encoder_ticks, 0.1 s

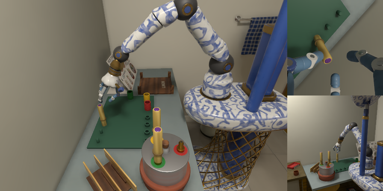R joints -16 33 -13 97 24 25 -26, 653 80 230, 44 11 -89, 87 20 46, 47, tips 0 -32 146, 27 16 147, -27 16 147. Torso joints 570. Camera 396 782 692, 6 -84 -54, -100 -4 -5
1869,2427,1905,3153,2323,2329,1752,47,0,-32,146,27,16,147,-27,16,147,570

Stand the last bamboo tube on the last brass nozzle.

1907,2488,1909,3090,2340,2321,1754,47,0,-31,147,27,16,147,-27,16,147,570
